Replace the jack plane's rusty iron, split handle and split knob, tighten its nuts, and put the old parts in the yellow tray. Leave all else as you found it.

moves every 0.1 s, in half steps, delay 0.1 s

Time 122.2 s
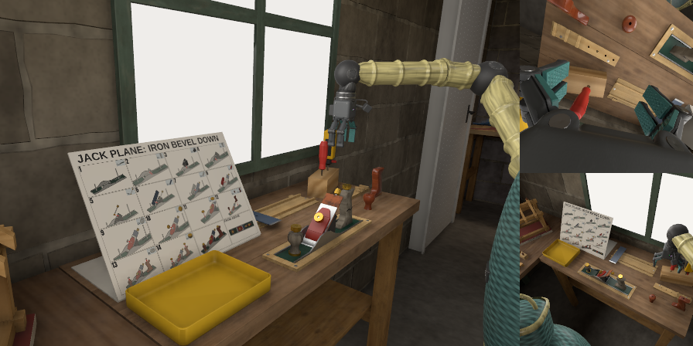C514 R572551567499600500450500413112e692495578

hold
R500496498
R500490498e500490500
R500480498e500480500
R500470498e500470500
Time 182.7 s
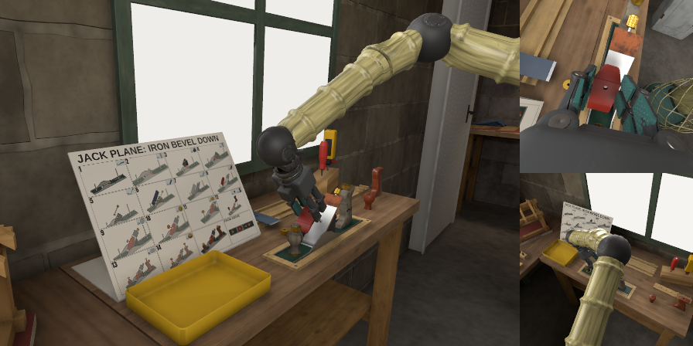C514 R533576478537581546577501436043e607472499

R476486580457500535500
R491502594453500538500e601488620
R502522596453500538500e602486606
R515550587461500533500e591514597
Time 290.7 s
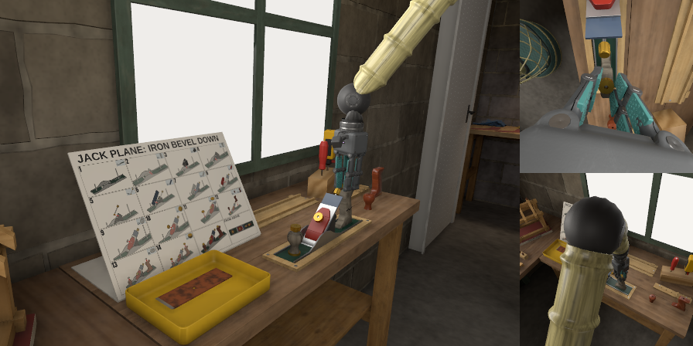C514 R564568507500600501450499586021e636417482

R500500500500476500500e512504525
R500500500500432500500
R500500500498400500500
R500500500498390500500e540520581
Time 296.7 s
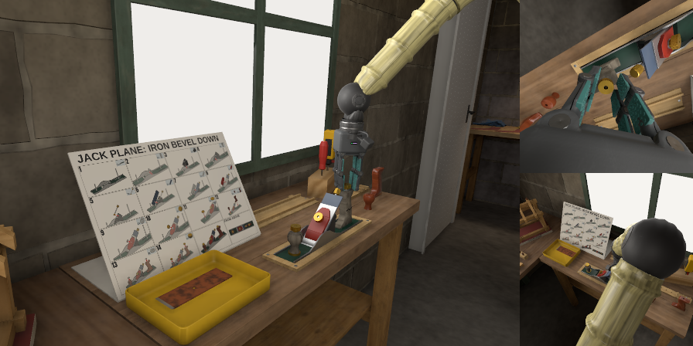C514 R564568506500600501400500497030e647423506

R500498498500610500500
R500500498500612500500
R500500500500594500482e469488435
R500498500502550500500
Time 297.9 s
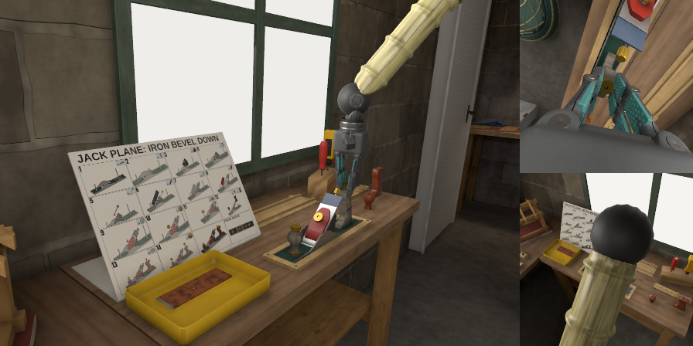C514 R564568506499600501409499542020e643419496

R500498500498388498500e541538585
R500498500498388500500
R500498500498388500500e538546579
R500498500498388498500
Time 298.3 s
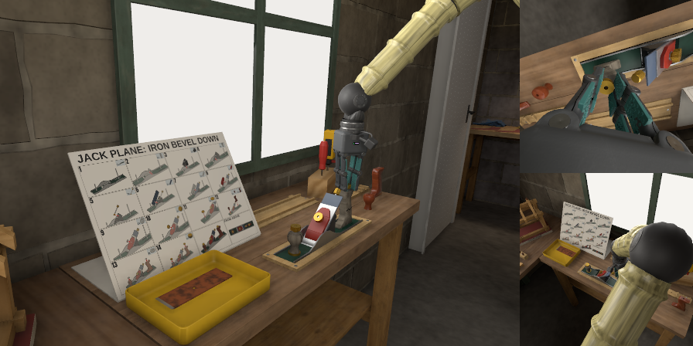C514 R564568506499600501409500459020e651427513

R500498500500386498500e531552567
R500498500500386498500
R500498500500388498500e526550554
R498498500500388498500
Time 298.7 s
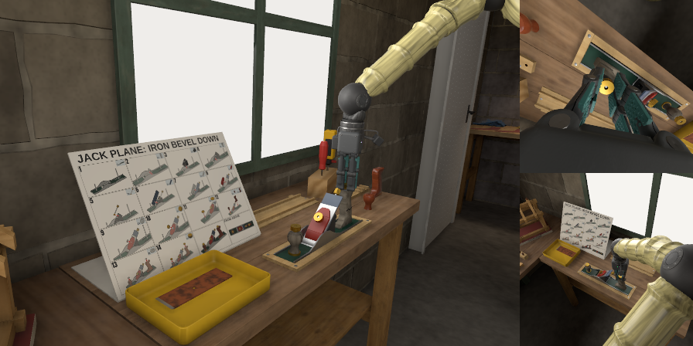C514 R564568506499600501470501405020e658437527

R498498500500388500500e519546544
R498498500500390500500
R498498500500392500500e515542533
R498498500500392500500
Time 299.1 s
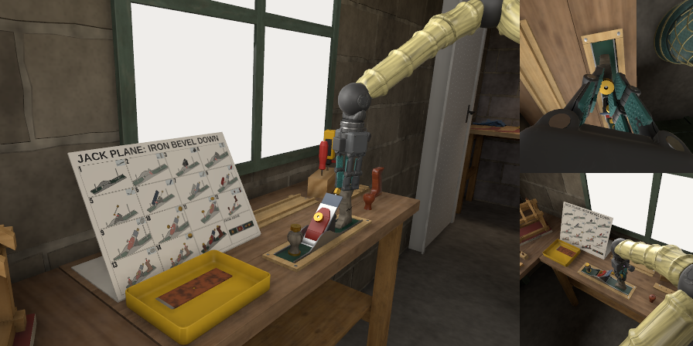C514 R564568507500600501559501419020e663449539

R498498500500394500500e514538527
R498498500500394500500
R498498500500392500500e510534523
R498498500500392498500
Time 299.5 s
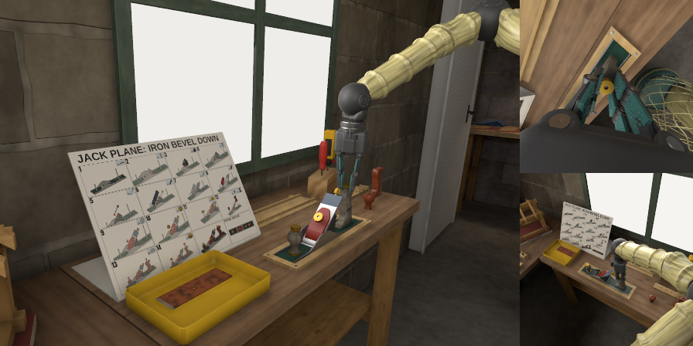C514 R564568507499600501597501476020e665454543

R498498500500392498500e507528517
R500498498500394500500
R500498498500396500500e507526515
R500498500500398498500
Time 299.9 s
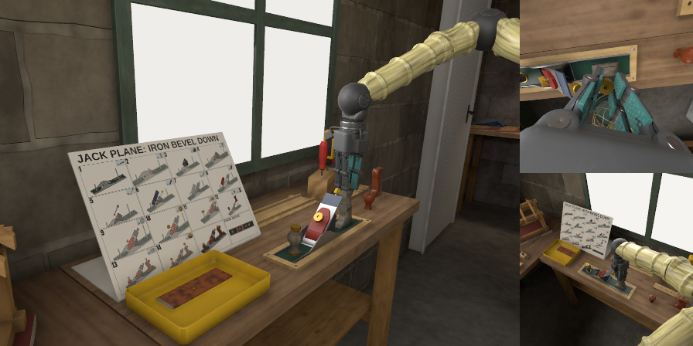C514 R564568507499600501584500554020e667461547

R500498500500398498500e505522512
R500498500500422500500
R500498500500462500500
hold
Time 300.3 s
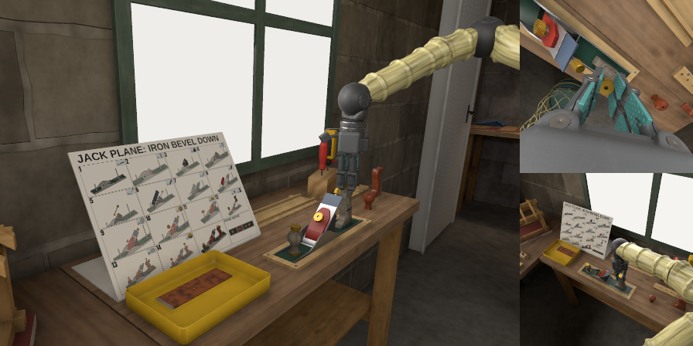C514 R564568507499600501530500596020e668465549

hold
R500498500500500500510
R500498500500500500509
hold
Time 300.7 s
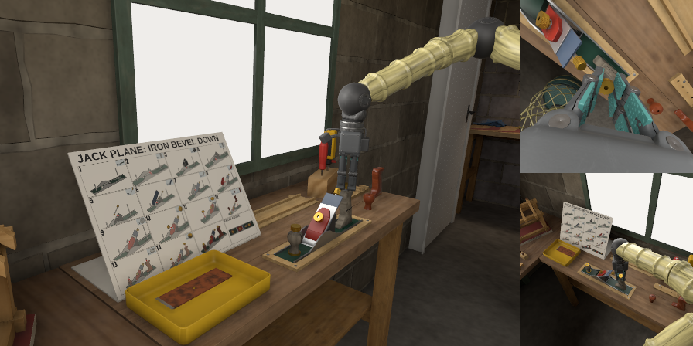C514 R564568507499600501525500597023e668466549

hold
R500498496500508500500
R500498496500544500500
R500500498500582500500e493484489
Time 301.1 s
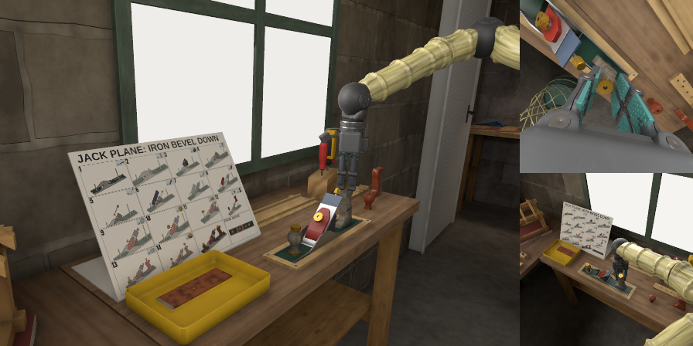C514 R564568507499600500527500596029e668465549

R500500500502600500500
R500498498500602500500e495480490
R500498498500602500500
R502498500500604500500e493476485
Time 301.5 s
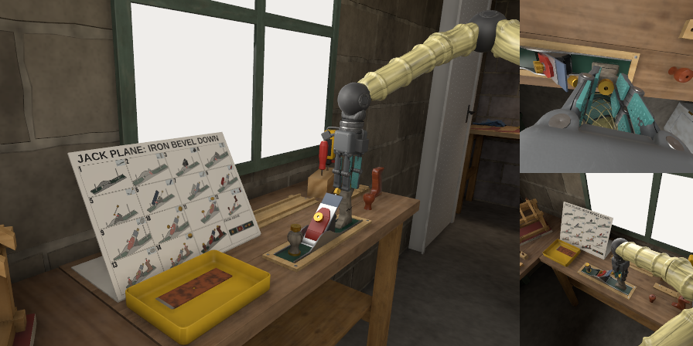C514 R564568506499600500587500550029e666460546

R500498498500606500500
R500500498502608500500e491472481
R500498498502608500500
R500498498500606500500e490468479
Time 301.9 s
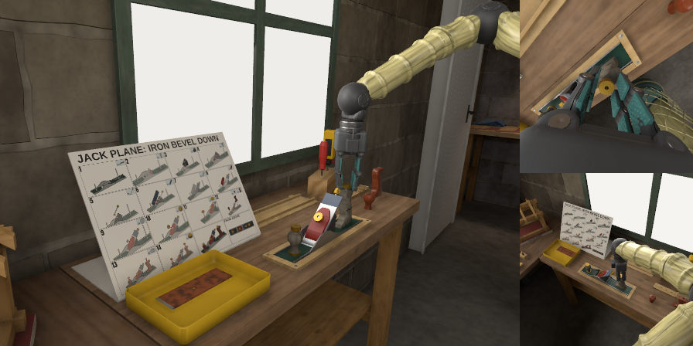C514 R564568507500600501596501472029e664453542

R500498498500606500500
R500500498500608500500e486464473
R500500498502608500500
R500498500502608500500e485460465
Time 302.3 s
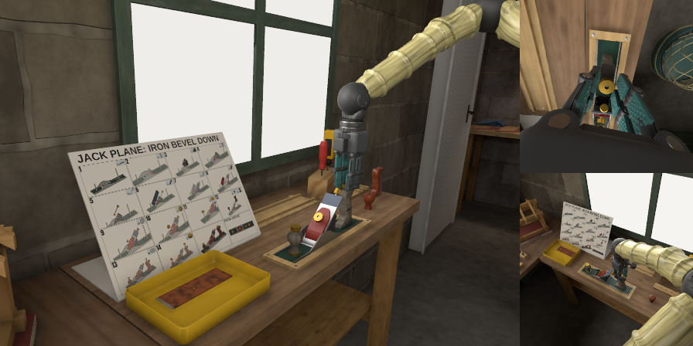C514 R564568507500600500546500411029e661445535

R500496498500610502500
R500498498500612502500e481458458
R500498498500612500500
R500500498500612500500e472456446
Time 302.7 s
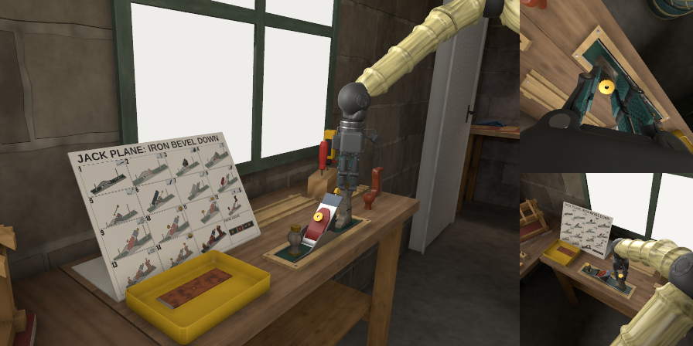C514 R564568507499600501465500406029e657436526

R500500498500612500500
R500498498500612500500e469456435
R500498500502612500500e467458433
R500498500502612500500
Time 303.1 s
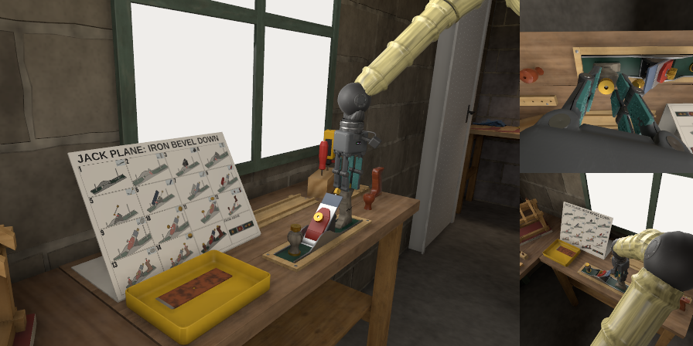C514 R564568506499600500411500454029e652428516

R500498498500612500500
R502498498500612500500e466470427
R502500498500612500500
R500500500500612500500e464480423
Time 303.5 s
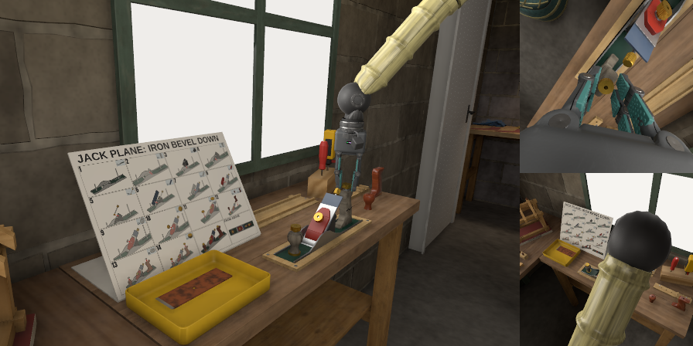C514 R564568507500600501411499546029e643419496

R500500500500598500483
R500498498502556500500
hold
R500498500500500500500
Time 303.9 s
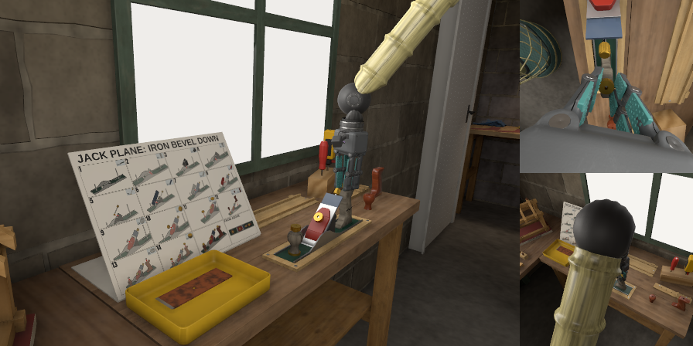C514 R564568507500600501449499586021e638417486

R500498500500484500500
R500498500500442500500e522508546
R500498500500404500490
R500498500498390500500e540522583
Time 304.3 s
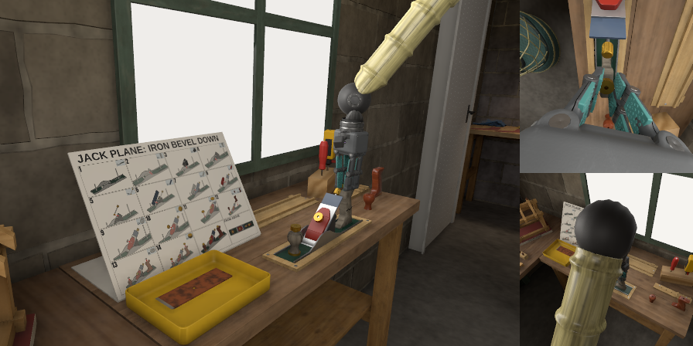C514 R564568507500600501435499576020e640418489

R500498500498388500500
R500498500498386500500e541534585
R500498498498386500500e541540585
R500498498498388500500e540544583
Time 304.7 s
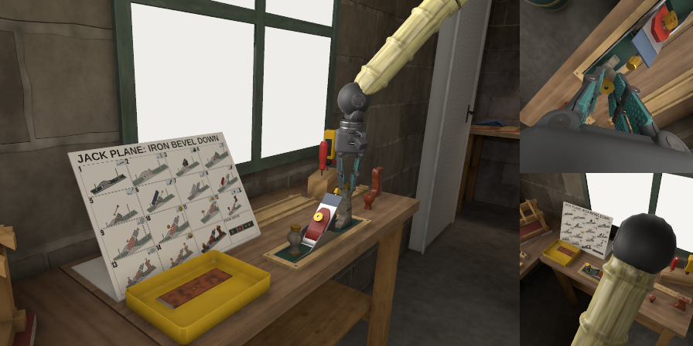C514 R564568507500600501400500491019e650425510

R500498498498388500500
R500498500498388500500e533550571
R500498500498388498500e531552567
R500498500500390498500e527552560
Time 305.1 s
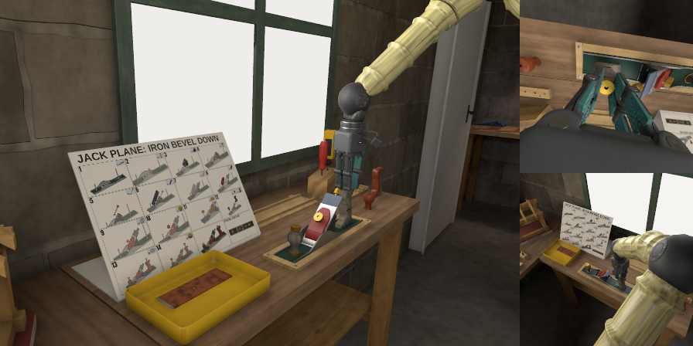C514 R564568507499600501432500426019e655432522

R498498498500388500500
R498498498500388500500e521546546
R498498500500388500500
R500498500500390500500e519542536
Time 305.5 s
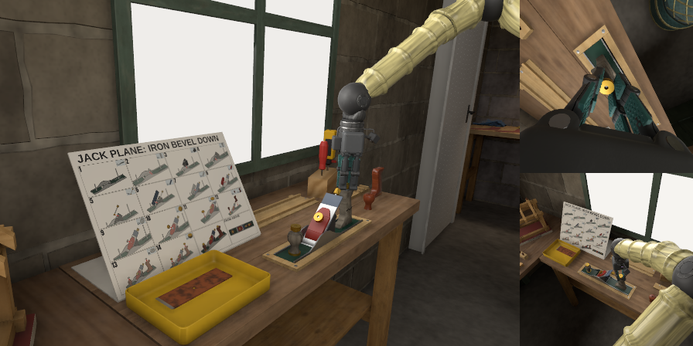C514 R564568507500600501510501400019e661443534

R500498500500392500500
R500498500500394500500e514538529
R498498500500394498500
R498498500500394498500e510534523
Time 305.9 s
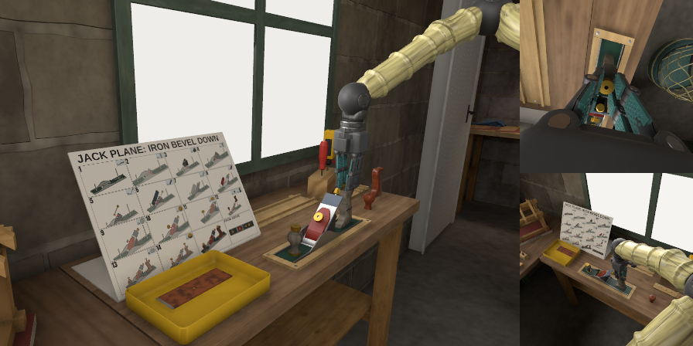C514 R564568507499600501579501439019e664451541

R498498500500394500500
R500498500500394500500e511530519
R500498500500394500500
R500498500500394500500e507526515
